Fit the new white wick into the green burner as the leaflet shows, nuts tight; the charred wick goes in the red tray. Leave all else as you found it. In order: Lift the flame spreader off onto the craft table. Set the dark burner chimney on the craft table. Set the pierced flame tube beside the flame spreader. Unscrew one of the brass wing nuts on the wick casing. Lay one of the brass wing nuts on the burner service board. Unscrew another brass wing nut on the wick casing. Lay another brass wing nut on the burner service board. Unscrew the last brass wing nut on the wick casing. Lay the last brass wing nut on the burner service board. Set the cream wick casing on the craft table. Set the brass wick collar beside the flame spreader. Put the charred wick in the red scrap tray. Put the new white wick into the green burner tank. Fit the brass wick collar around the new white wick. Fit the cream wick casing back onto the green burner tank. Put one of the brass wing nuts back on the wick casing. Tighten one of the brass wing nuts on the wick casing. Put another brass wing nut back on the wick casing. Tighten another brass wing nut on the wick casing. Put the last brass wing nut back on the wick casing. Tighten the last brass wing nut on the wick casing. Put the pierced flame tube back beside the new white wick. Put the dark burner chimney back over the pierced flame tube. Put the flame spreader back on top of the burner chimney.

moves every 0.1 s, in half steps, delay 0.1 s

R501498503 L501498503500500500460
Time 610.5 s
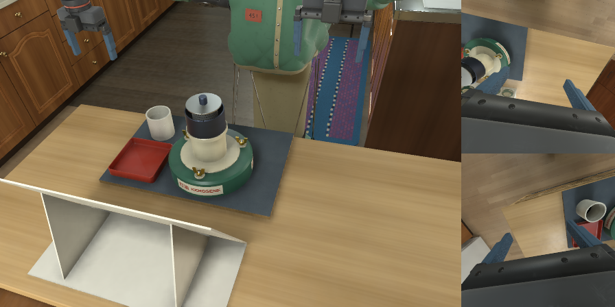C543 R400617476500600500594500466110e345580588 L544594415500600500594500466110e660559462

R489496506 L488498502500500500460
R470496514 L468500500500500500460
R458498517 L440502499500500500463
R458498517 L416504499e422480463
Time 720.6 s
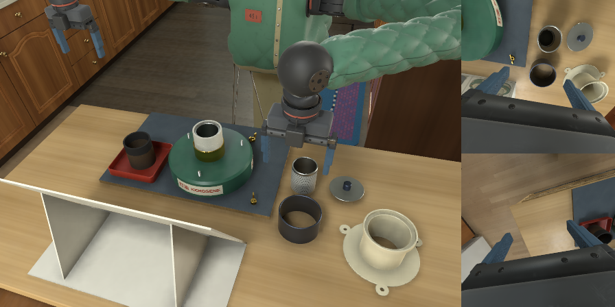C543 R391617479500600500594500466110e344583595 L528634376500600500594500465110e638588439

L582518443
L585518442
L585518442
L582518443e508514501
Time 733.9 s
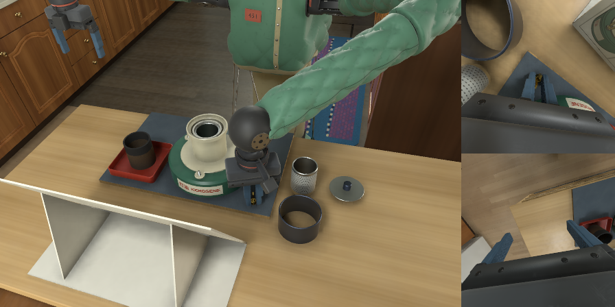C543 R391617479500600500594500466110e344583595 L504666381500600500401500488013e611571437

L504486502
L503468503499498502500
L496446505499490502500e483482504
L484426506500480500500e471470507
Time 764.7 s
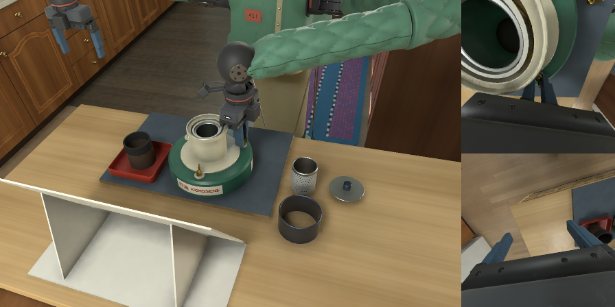C543 R391617479500600500594500466110e344583595 L499651417500600500557500582012e622579437

L501498503500612500500
L501498503500612500500
L501498503500612500500e493528491
L501498503502612501500
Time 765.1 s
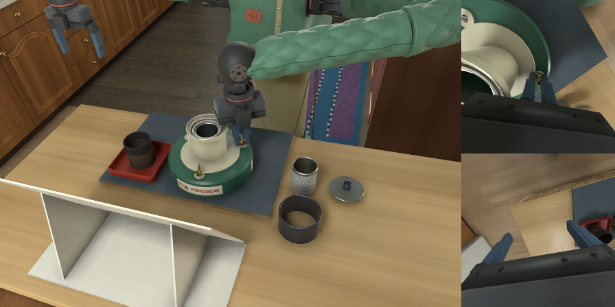C543 R391617479500600500594500466110e344583595 L499651417500600499600500502012e623584435

L501498503500612500500e490524492
L501498503500608500500
L501498503500582500500
L501498503500550500500
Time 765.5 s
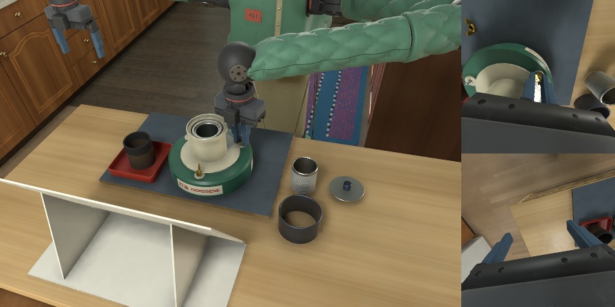C543 R391617479500600500594500466110e344583595 L499651417500600500580500440013e624587435

L501498503500526500500
hold
hold
L501498503500506500514
hold
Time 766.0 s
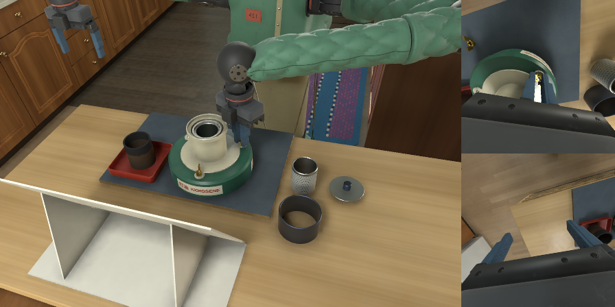C543 R391617479500600500594500466110e344583595 L499651417500600500571500429013e624589434

hold
hold
L504494502
L504478500e496492500
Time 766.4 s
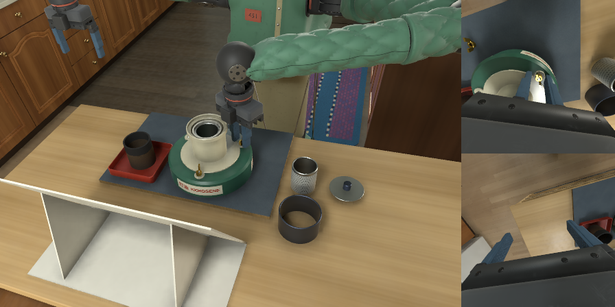C543 R391617479500600500594500466110e344583595 L498651417500600500569499428027e623589434

L504462502502500501504e493484501
L496458509500498500500
L487466521500492500500
L472486540500482500500
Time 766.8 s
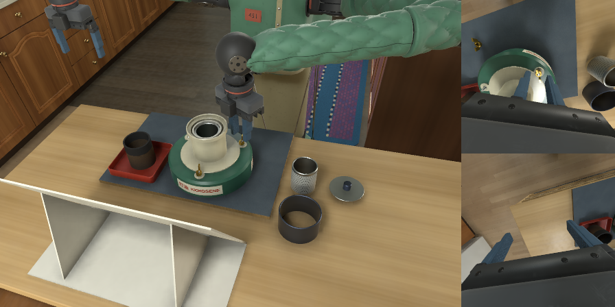C543 R391617479500600500594500466110e344583595 L498644418500600500570500429031e622584435

L458504558500474500500
L447512569499470502500e442494489
L445512575499468502500e439492490
L446512577500468500500e430492490
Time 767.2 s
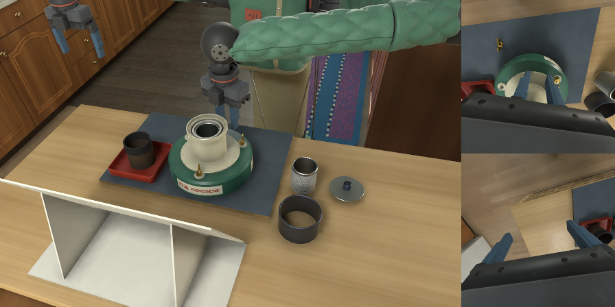C543 R391617479500600500594500466110e344583595 L489645429500600500581500442031e615582434

L447514575502468501500e430496490
L452524569502470501500
L462534554500476500500
L477538534499486502500
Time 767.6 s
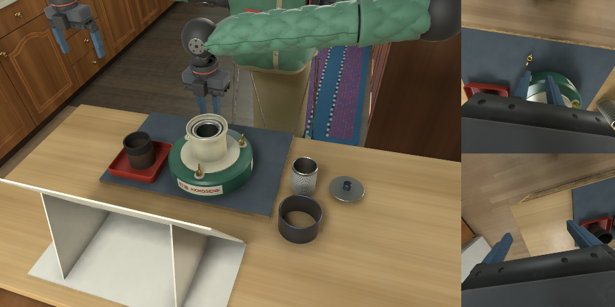C543 R391617479500600500594500466110e344583594 L476651446500600500594500465031e599581432

L492532514
L500518504
L503506503500500500500
hold
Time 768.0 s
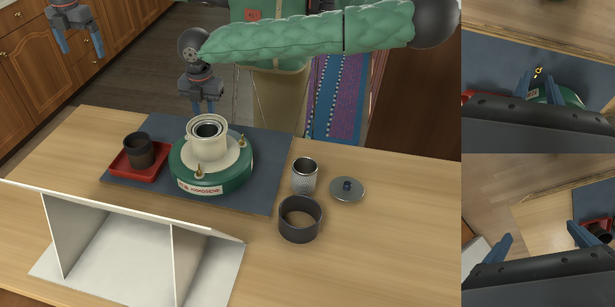C543 R391617479500600500594500466110e344582594 L474657449500600500595500469031e598583431

L502496501
hold
hold
hold
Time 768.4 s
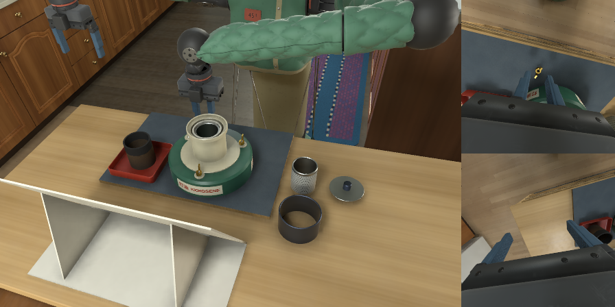C543 R391617479500600500594500466110e344583595 L474657449500600500595500469031e597583431

hold
hold
L503516499
L503536499
L504542502e490524494
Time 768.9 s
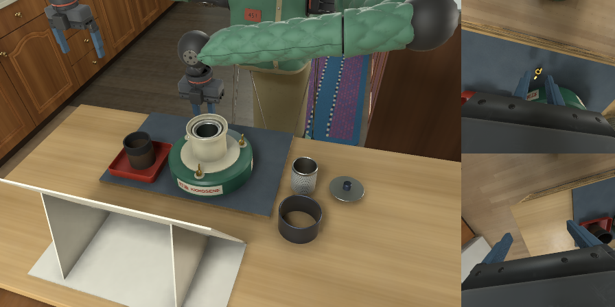C543 R391617479500600500594500466110e344583594 L474661449500600500595500469031e597585431

L502534501
L502516501
L504504502
hold
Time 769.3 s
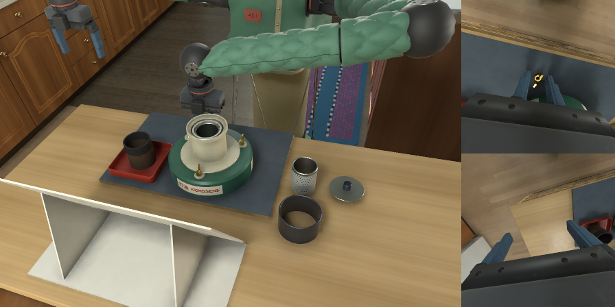C543 R391617479500600500594500466110e344583594 L474666449500600500595500469031e597587430

hold
L502496501500500500470
hold
hold
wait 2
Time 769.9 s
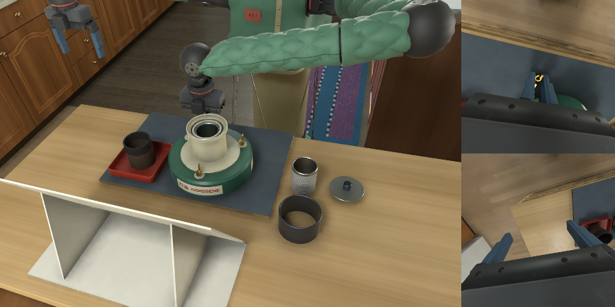C543 R391617479500600500594500466110e344583594 L474666449500600500595500469012e597587430

hold
L502494501
L502474501500498500500
L502450501500494500500
L501430498500478500500
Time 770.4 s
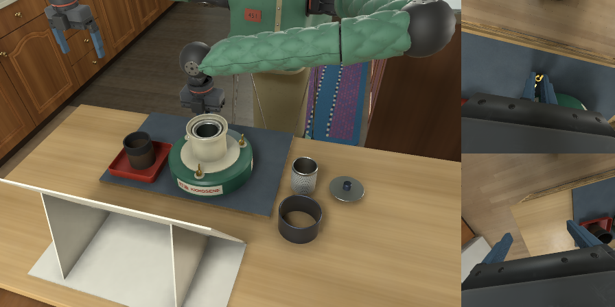C543 R391617479500600500594500466110e344583594 L474662449500600500595500470012e597585431

L500422496500458500500e498460510
L498438490500434500500e494460510
L495462487500414500500e488470508
L496480483500404500500e486476507
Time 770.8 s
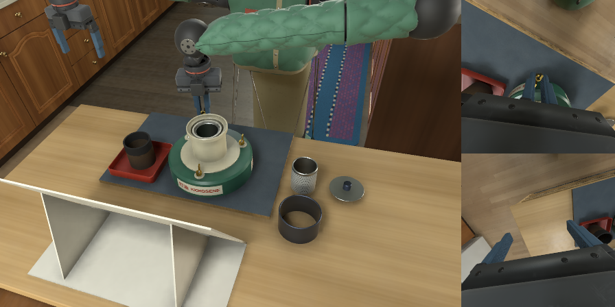C543 R391617479500600500594500466110e344583595 L473649447500600500600500501012e598577433

L496486483499400502500e486476507
L495490485499402502500e484478506
L495488485499402502500e482476508
L496490483500402500500e480480507
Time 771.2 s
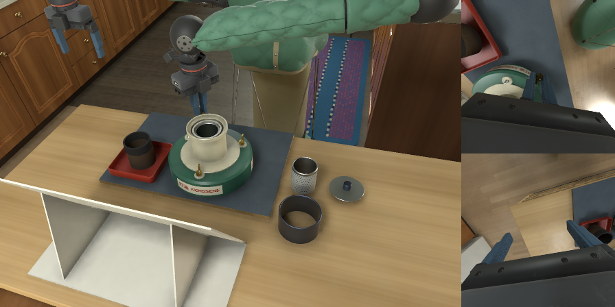C543 R391617479500600500594500466110e344583594 L471646443500600500566500575012e596568436

L494488482500400500500e477478508
L495490485500402500500e479478509
L495488485499400502500e478474510
L496490483499402502500e478474510
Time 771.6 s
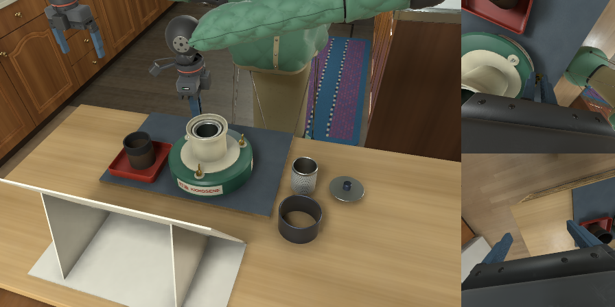C543 R391617479500600500594500466110e344583594 L470645440500600500505500600012e594563438

L496488483500398500500e476472512
L495490485500400500500e473474513
L495490485500402500500e472472514
L496488483500400500500
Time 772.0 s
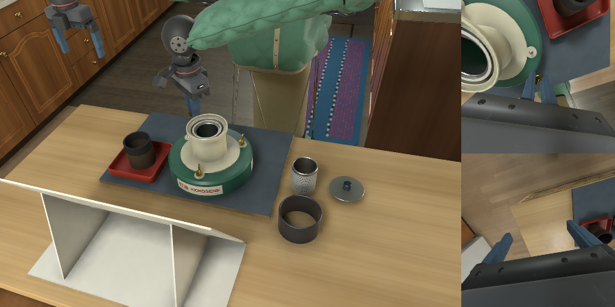C543 R391617479500600500594500466110e344583594 L468643436500600500435500576012e591555441

L495488485500400500500
L495490485498398499500
L494490482498400499500e464468519
L495488485500402500500e463466521
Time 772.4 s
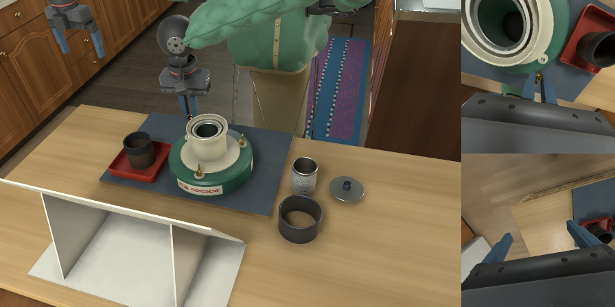C543 R391617479500600500594500466110e344583594 L467642432500600500400500510012e587547446

L495488485500402500500e463468521
L496488483499400502500e460470522
L495490485499408502500
L498490488500426500500
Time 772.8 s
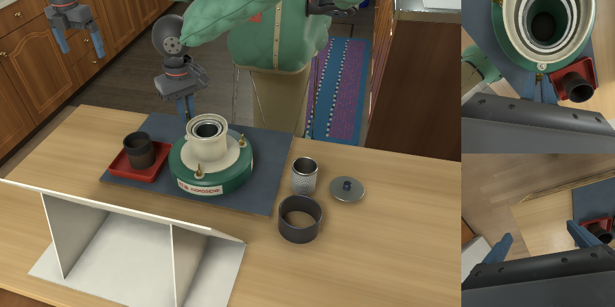C543 R391617479500600500594500466110e344583594 L465640428500600500421500439012e582538452

L499492493500448500500
L502496496500474500500
L502496501500492500500
hold
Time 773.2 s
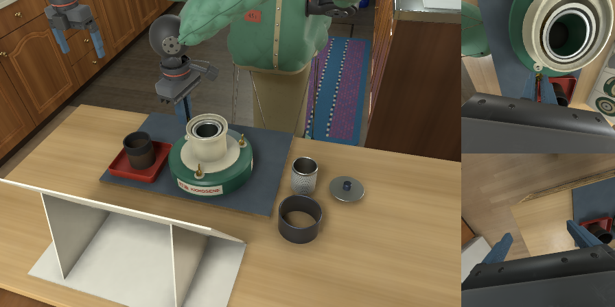C543 R391617479500600500594500466110e344583594 L464639426500600500452500412012e578533456

hold
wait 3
L503498503
hold
hold
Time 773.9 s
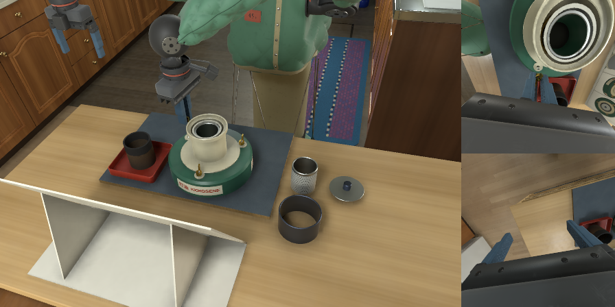C543 R391617479500600500594500466110e344583594 L464639426500600500452500412012e578533456

L502496501
L502498501
L502512501
L502528501
L502534501
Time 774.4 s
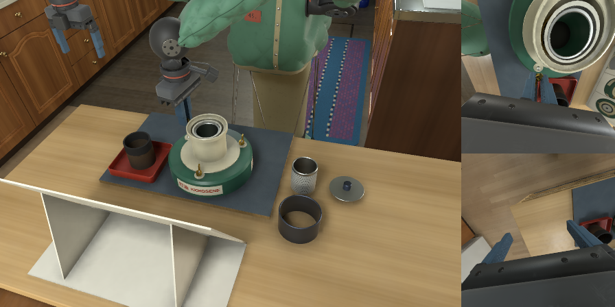C543 R391617479500600500594500466110e344583594 L464641426500600500452500412012e578534456

L504534502
L504526502
L504518502
L504512502
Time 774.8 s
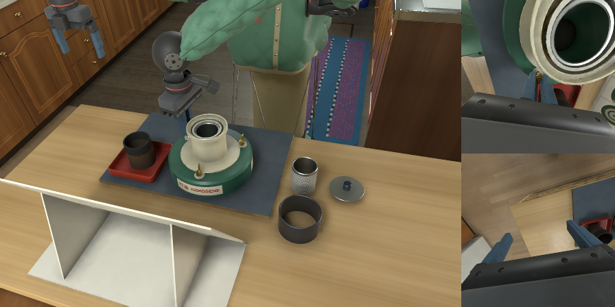C543 R391617479500600500594500466110e344583594 L464648426500600500452500412012e576536454

L502512501
hold
L503500503
hold
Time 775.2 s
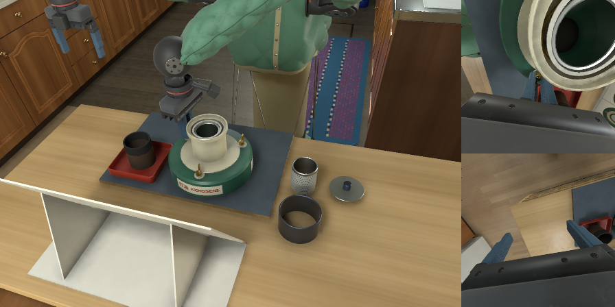C543 R391617479500600500594500466110e344583594 L464650426500600500452500412012e575537453

hold
L503500503500546500500
L503500503500592500500
L503498503502610501500
L501498503502612501500e512560462
